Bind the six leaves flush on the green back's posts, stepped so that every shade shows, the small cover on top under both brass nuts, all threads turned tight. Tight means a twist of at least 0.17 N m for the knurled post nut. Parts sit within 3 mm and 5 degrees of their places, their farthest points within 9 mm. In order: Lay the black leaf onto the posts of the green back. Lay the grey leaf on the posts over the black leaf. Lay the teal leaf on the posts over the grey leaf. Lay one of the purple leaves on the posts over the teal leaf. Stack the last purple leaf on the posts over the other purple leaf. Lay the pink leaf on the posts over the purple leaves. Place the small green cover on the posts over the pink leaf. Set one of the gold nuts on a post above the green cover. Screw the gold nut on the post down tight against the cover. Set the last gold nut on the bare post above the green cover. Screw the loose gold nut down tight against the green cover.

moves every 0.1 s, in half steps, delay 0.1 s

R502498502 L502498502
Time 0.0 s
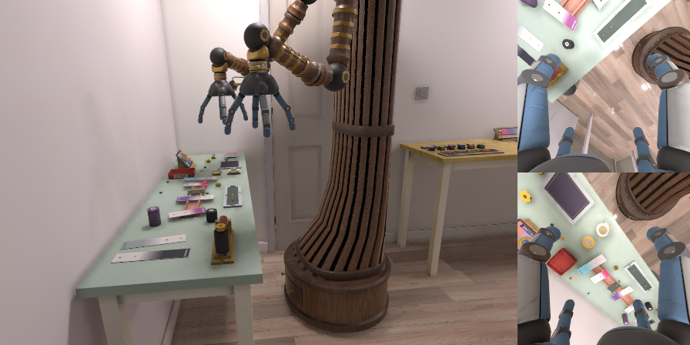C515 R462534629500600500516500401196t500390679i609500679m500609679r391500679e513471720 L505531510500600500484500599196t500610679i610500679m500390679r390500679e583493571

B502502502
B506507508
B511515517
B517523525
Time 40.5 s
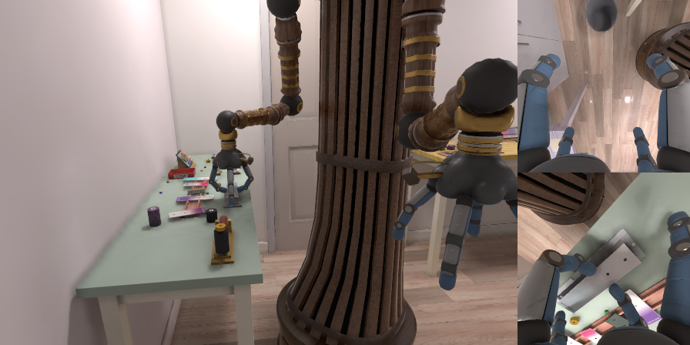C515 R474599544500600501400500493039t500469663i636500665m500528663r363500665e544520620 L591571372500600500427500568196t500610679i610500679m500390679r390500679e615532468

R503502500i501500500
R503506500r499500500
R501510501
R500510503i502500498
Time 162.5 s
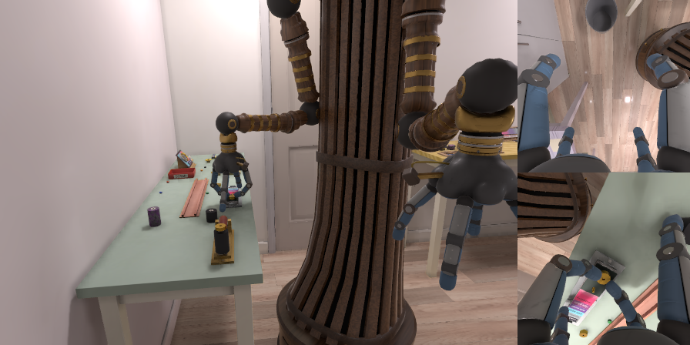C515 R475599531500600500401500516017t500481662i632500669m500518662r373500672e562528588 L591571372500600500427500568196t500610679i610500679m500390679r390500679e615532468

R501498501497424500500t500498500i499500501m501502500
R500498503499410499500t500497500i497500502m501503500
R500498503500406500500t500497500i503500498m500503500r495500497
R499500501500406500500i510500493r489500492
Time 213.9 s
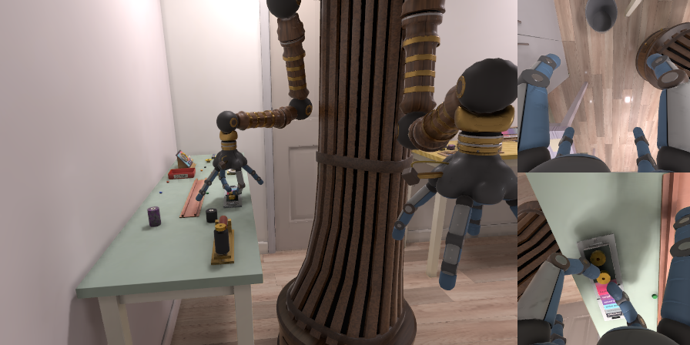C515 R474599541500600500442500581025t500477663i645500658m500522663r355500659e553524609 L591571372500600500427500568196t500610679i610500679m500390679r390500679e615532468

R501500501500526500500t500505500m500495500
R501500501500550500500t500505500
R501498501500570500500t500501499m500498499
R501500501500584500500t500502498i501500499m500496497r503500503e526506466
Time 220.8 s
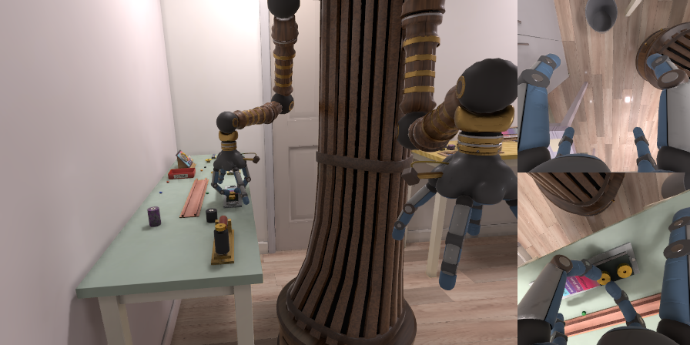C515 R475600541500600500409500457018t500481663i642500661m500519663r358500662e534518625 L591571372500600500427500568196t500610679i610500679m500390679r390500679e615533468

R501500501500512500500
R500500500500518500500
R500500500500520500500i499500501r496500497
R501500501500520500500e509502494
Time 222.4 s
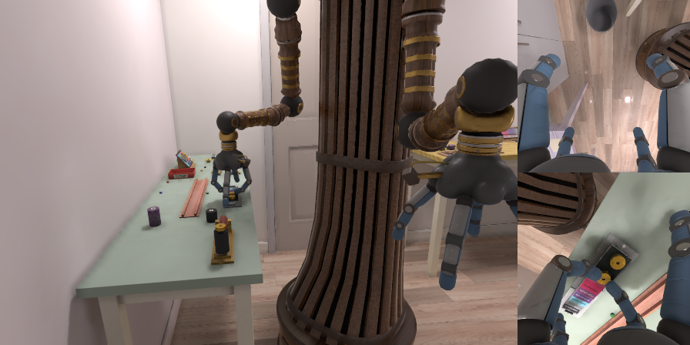C515 R475600541500600500401500511017t500482663i637500664m501518662r359500662e544521618 L591571372500600500427500568196t500610679i610500679m500390679r390500679e615532468

R500500503500520500500
R501500501500518500500e503502494
R501500501500518500500t500505496i499500501m497494496r501500501
R501500501500520500500
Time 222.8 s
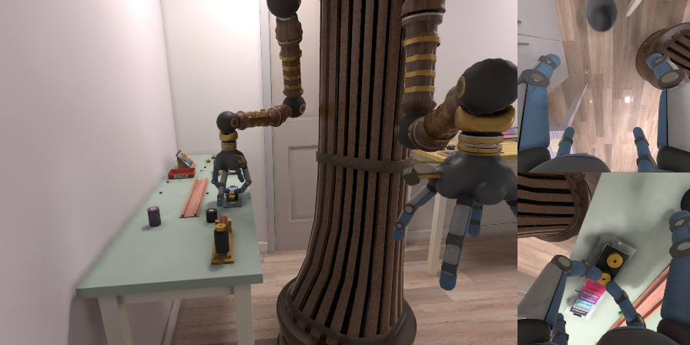C515 R474599541500600500404500528017t500482663i637500664m501518662r359500662e547522616 L591571372500600500427500568196t500610679i610500679m500390679r390500679e615532468

R501500501500520500500t500506496i498500502m497492496
R503500503500520500500t500507495i498500502m497491495r501500501
R503500503500520500500
R501502501500520500500t500508494i498500502m497490493r502500501
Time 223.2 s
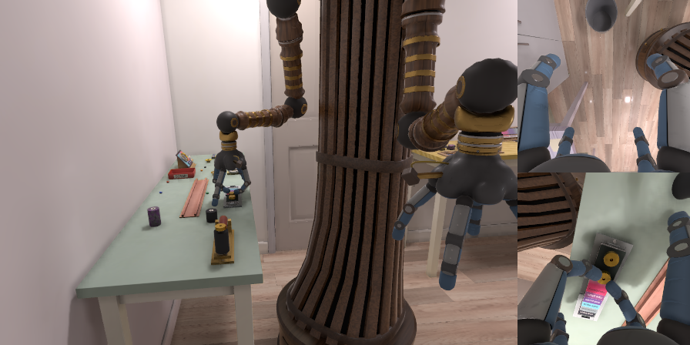C515 R475599541500600500410500543017t500482663i636500666m501518663r360500663e549523614 L591571372500600500427500568196t500610679i610500679m500390679r390500679e615532468

R501500501500520500500
R501500501500516500500t500509494m497488493r501500501
Rt500509493i501500499m497488492r505500503
Rt500510493m497487491
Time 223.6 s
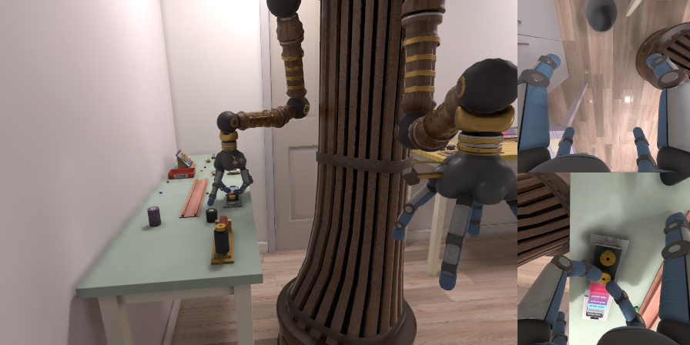C515 R475599541500600500416500554017t500482663i634500667m501518663r361500664e551523612 L591571372500600500427500568196t500610679i610500679m500390679r390500679e615532468

Rt500510492i501500499m497486490r503500502
Rt500511492i498500501m497485490r504500503
hold
Rt500512491i496500503m497484489r505500503
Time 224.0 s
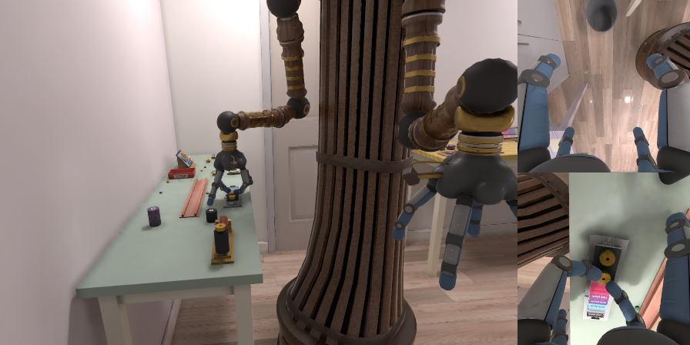C515 R475599541500600500416500554016t500482663i633500668m501518663r369500669e551523612 L591571372500600500427500568196t500610679i610500679m500390679r390500679e615532468

R500502503500504500500i495500503m497483488
R501502501500524500500
R501502501500546500500t500513490m497482487r502500501
R501500501500536500500t500513489i498500501m497481486
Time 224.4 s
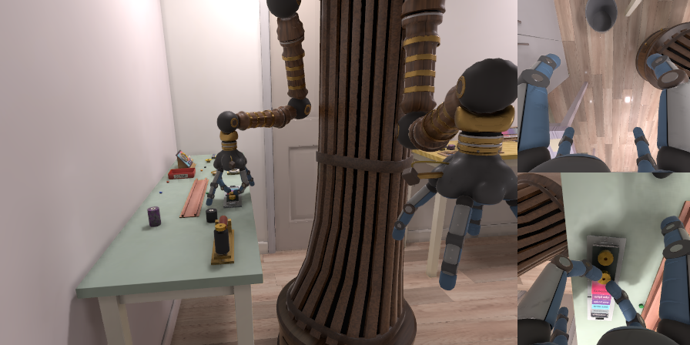C515 R475599541500600500427500568016t500482663i628500671m501518663r372500671e553524609 L591571372500600500427500568196t500610679i610500679m500390679r390500679e615532468

R501500501500514500500
Rt500514488i497500502m497479484r502500501
hold
R501500501499504499500t500515487i497500502m497478483r503500502e496500504
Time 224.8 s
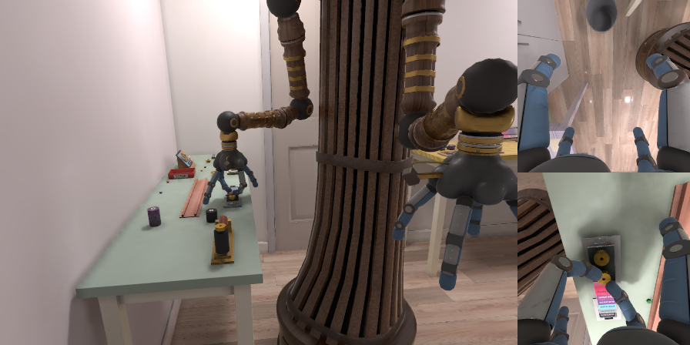C515 R475599541500600500431499573016t500482663i626500672m501518663r374500672e554524609 L591571372500600500427500568196t500610679i610500679m500390679r390500679e615532468

R501502501499524499500
R501502501500546500500t501516487i498500501m497477482r503500502
R501500501500538500500
Rt501517486i497500501m497476481r503500501
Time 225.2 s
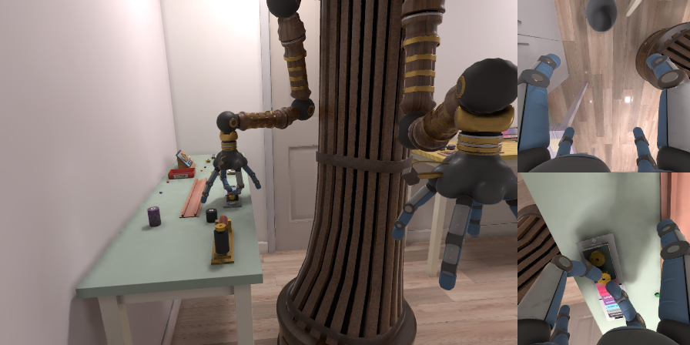C515 R475599541500600500449500586016t500482663i624500673m501518663r376500673e555524607 L591571372500600500427500568196t500610679i610500679m500390679r390500679e615532468

Rt501517485m497475480
hold
R501502501500504500500t501518484i498500501m497474478r502500501
R501502501500524500500
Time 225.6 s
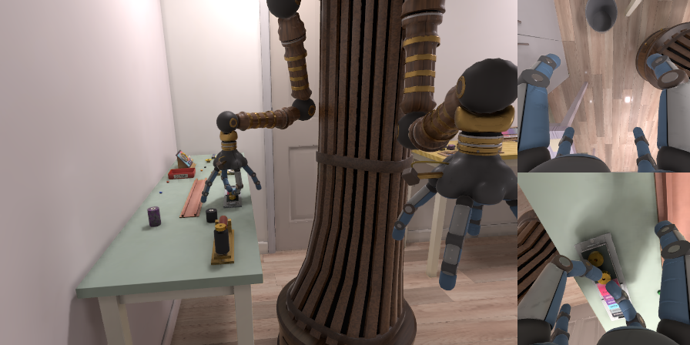C515 R475599541500600500452500588016t500482663i621500674m501518663r379500674e556525606 L591571372500600500427500568196t500610679i610500679m500390679r390500679e615532468

R501500501500546500500t501519483i497500501m497472477r502500502
R501500501500538500500
Rt501520482i498500501m497471475r503500501
hold
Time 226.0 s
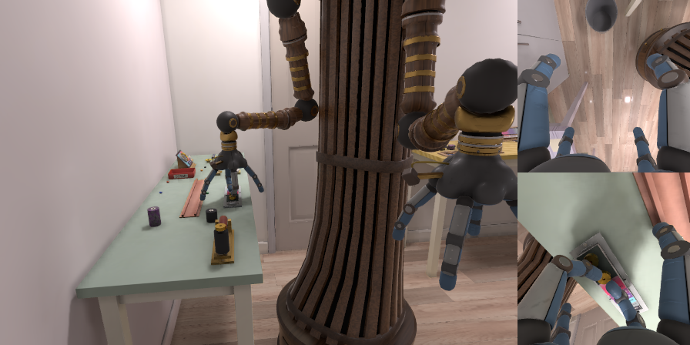C515 R475599541500600500474500596016t500482663i618500676m501518663r382500676e559525602 L591571372500600500427500568196t500610679i610500679m500390679r390500679e615532468

Rt501520482i498500501
R501502501500504500500
R503502500500526500500t501520482r501500501
R503500500500546500500
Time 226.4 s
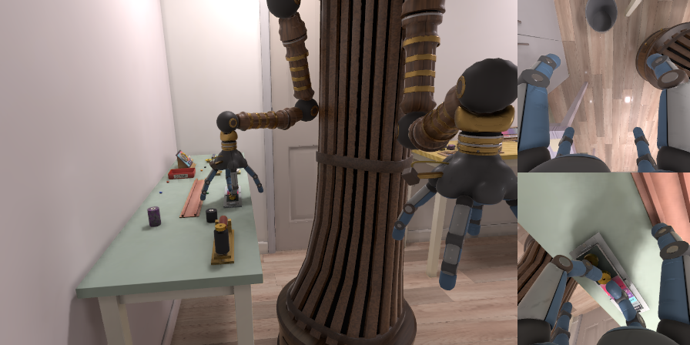C515 R475599541500600500481500598016t500483663i616500676m501518663r384500676e559525601 L591571372500600500427500568196t500610679i610500679m500390679r390500679e615532468

R503502500500536500500
R501502501501516501500
hold
hold
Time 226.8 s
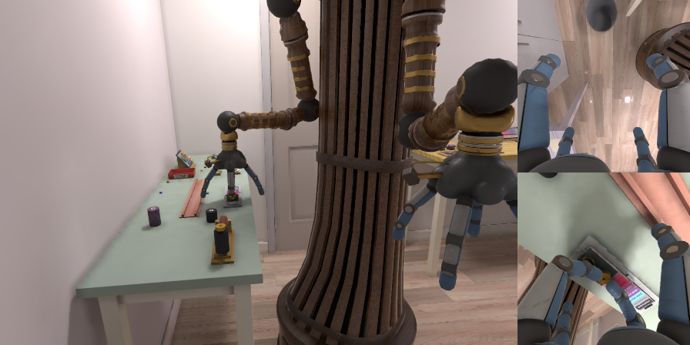C515 R475599541500600500497500600016t500483663i616500676m501518663r384500677e561525599 L591571372500600500427500568196t500610679i610500679m500390679r390500679e615532468

R501502501500520500500e499502496
R501502499500534500500t501520482m496471474
R501502499503524500500
hold
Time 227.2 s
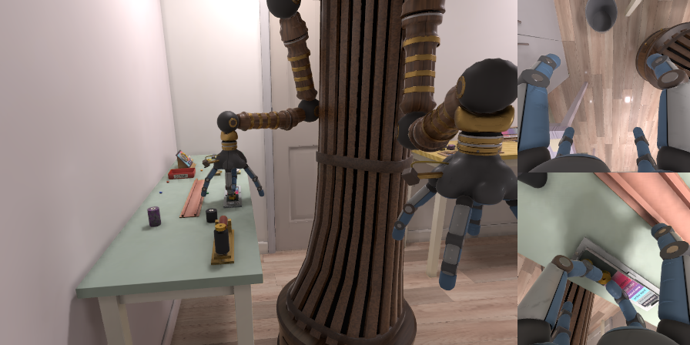C515 R475599541500600500512500599016t500483663i616500676m501519663r384500677e562526598 L591571372500600500427500568196t500610679i610500679m500390679r390500679e615533468

R501502501500504500500
hold
R501502501500502500500
R501502501500514500500
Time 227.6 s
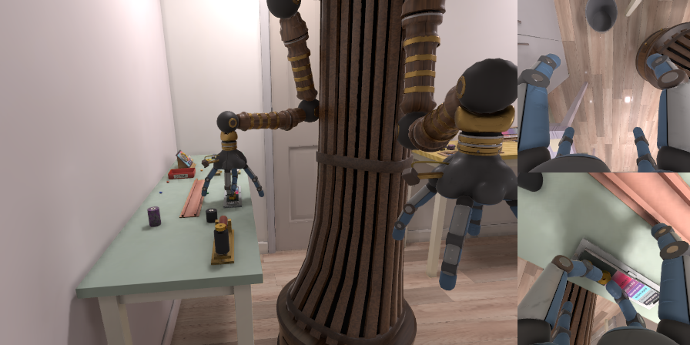C515 R475599541500600500514500599016t500483663i616500676m501519663r384500677e562526598 L591571372500600500427500568196t500610679i610500679m500390679r390500679e615533468

R503502500500528500500
R503502500500522500500
hold
hold
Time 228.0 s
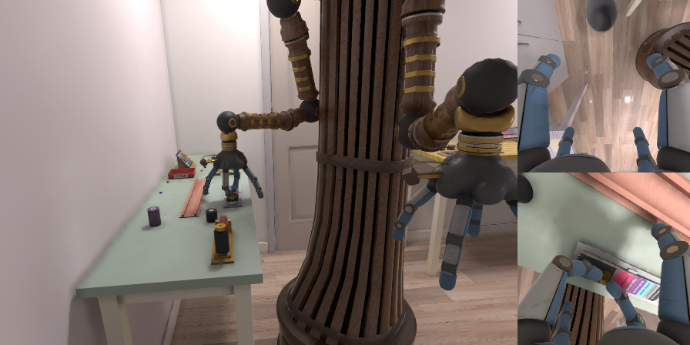C515 R475599541500600500527500596016t500483663i616500676m501519663r384500677e563526596 L591571372500600500427500568196t500610679i610500679m500390679r390500679e615533468

R501502501500518500500
R503502500500532500500t501520482m495471474
R503502500500524500500
hold
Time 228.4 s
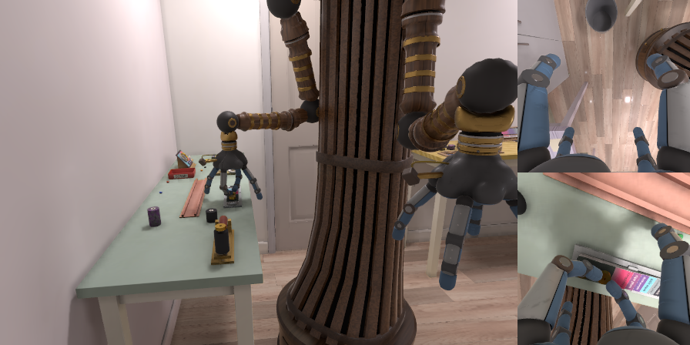C515 R475599541500600500541500591016t500483663i616500676m501519663r384500677e564526594 L591571372500600500427500568196t500610679i610500679m500390679r390500679e615533468

hold
R501502499500520500500
R501502499500536500500
R501502499500526500500
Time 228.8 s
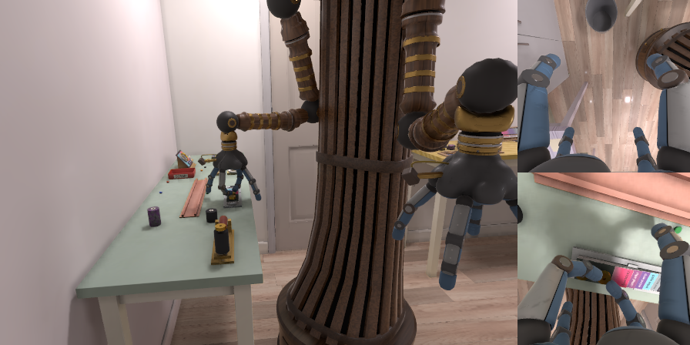C515 R475599541500600500553500585016t500483663i616500676m501519663r384500677e565526592 L591571372500600500427500568196t500610679i610500679m500390679r390500679e615533468

hold
hold
R501502499499516501500e501498501
R501502499499528501500e499498504
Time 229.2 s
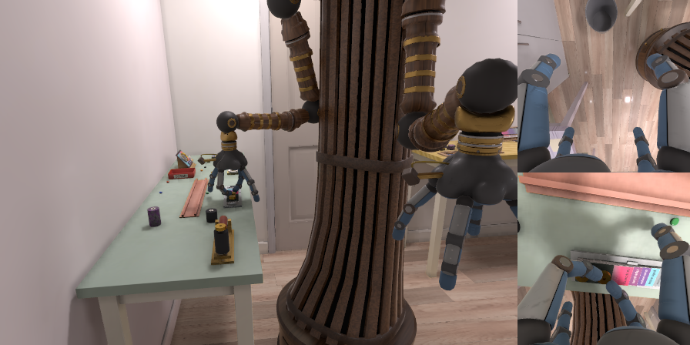C515 R475599541500600500560500580016t500483663i616500676m501519663r384500677e565526592 L591571372500600500427500568196t500610679i610500679m500390679r390500679e615532468

R501502499500520500500
hold
hold
R501502499500514500500t501520482m494470474
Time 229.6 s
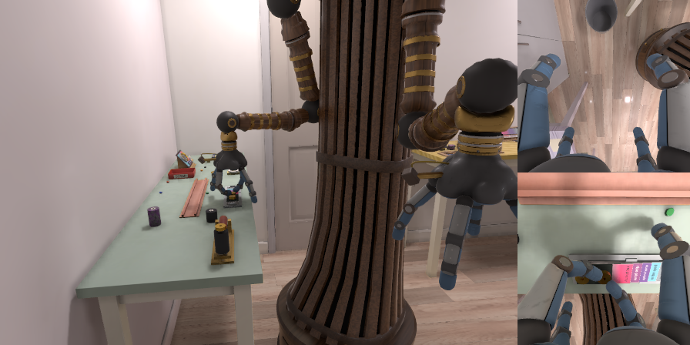C515 R475599541500600501566500575016t500483663i616500676m501519663r384500677e565526592 L591571372500600500427500568196t500610679i610500679m500390679r390500679e615532468

R501502499500526500500t501520482e499500501
R501502499499520501500t501520482
Rt501520482
Rt501520482
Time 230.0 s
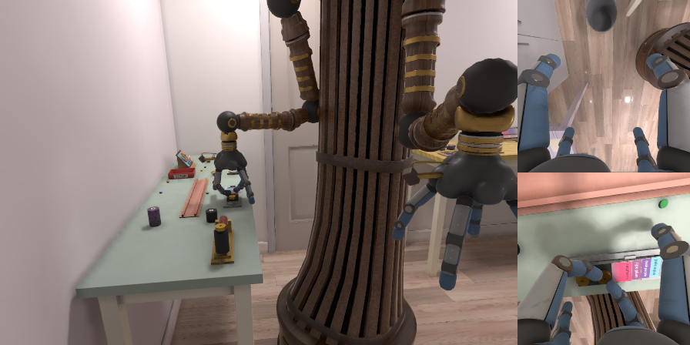C515 R475599541500600500574500567016t500483663i616500676m501519663r384500677e565526592 L591571372500600500427500568196t500610679i610500679m500390679r390500679e615532468

Rt501520482
Rt501515487m495476482
Rt500506496m498491495
Rt500499500m500501500
Rt500498500
Rt500498500m500502500
Rt500497500m499503500
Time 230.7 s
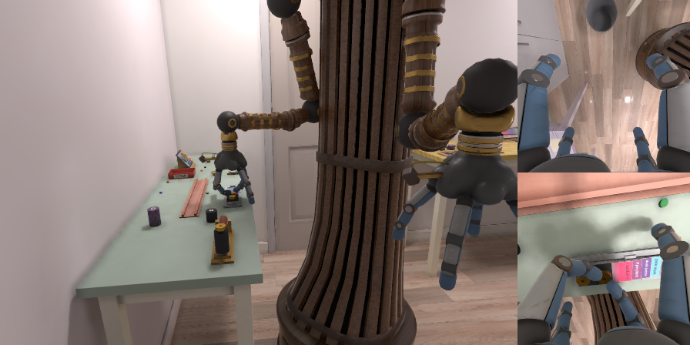C515 R475599540500600500575500567017t500482663i616500676m502519663r384500677e565526592 L591571372500600500427500568196t500610679i610500679m500390679r390500679e615532468

Rt500496500m499505501
Rm499505501
Ri507500497m499502500r493500497
Ri516500492m499500500r483500491
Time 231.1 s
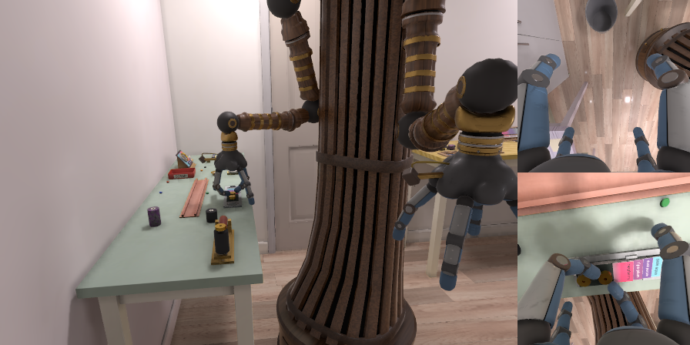C515 R475600540500600500575500566027t500478663i616500676m501524663r384500677e565526592 L591571372500600500427500568196t500610679i610500679m500390679r390500679e615532468

Ri517500490m499499500r483500490
R499498504i516500489r484500490
Ri515500489r486500490
Ri510500493r489500491
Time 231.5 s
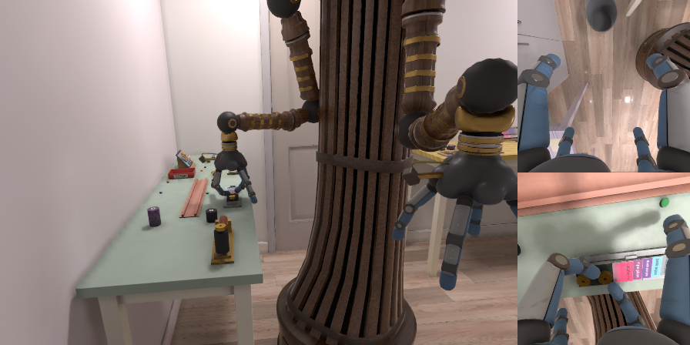C515 R475600541499600500575500566027t500477663i636500665m500523663r364500666e565526592 L591571372500600500427500568196t500610679i610500679m500390679r390500679e615532468

R500498503500496500500i507500495r493500494
R500496503500472500500i503500497r496500496e497502497
R500496503500442500500r495500496
R500498503500418500500i501500499
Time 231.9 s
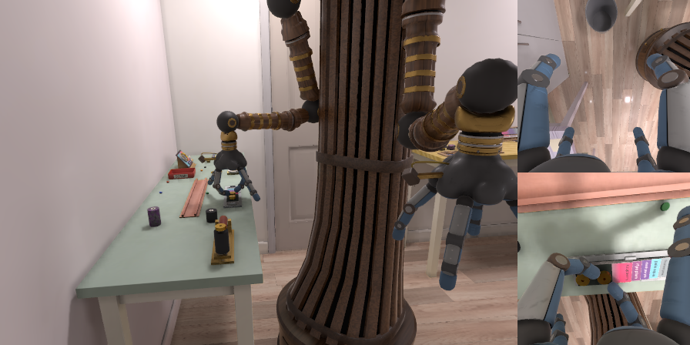C515 R474599541500600500564500577027t500477663i644500659m500523663r357500660e565526593 L591571372500600500427500568196t500610679i610500679m500390679r390500679e615532468

R501498501500402500500i503500497
R501500501500396500500i503500497r499500499
R500500503500396500500i504500496
R503502503501396499500i503500497
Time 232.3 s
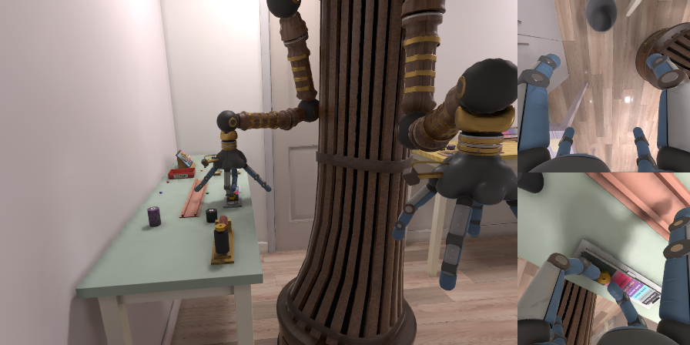C515 R474599541499600500493500600026t500477663i642500662m500523663r354500657e559525602 L591571372500600500427500568196t500610679i610500679m500390679r390500679e615532468

R501500501500398500500i503500497
R501498501500412500500e467492538
R500500503500432500500i503500497
R500504503499462499500i503500497
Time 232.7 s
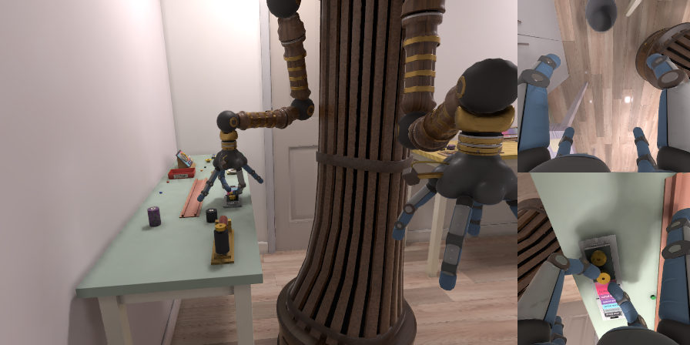C515 R475599541499600500429499570027t500477663i640500663m500523663r354500657e553524610 L591571372500600500427500568196t500610679i610500679m500390679r390500679e615532468

R501504501499488499500i506500494
hold
Ri507500494
hold
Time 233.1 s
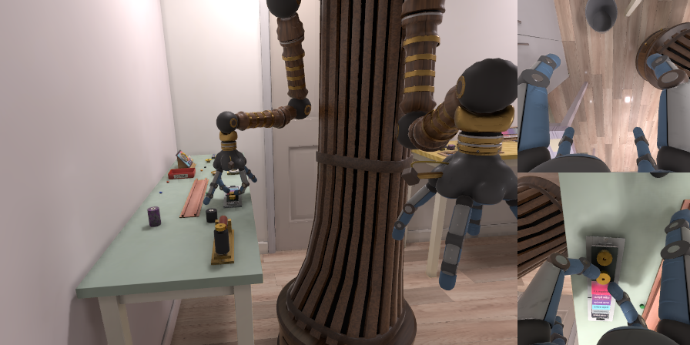C515 R475600541500600500422500562027t500477663i640500663m500523663r354500657e552524610 L591571372500600500427500568196t500610679i610500679m500390679r390500679e615532468

Ri503500497
Rt500503500i503500497m500497500
R501500501t500505500m500494500
Rt500505500
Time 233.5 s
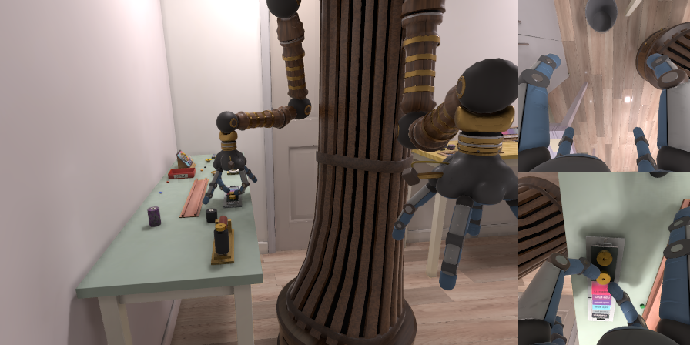C515 R475600541500600500422500562024t500479663i642500661m500522663r354500657e552524610 L591571372500600500427500568196t500610679i610500679m500390679r390500679e615532468

Rt500505500m500494500
Rt500504497m500494496r501500501
Ri502500498m500494495r503500503
Ri501500499r504500503
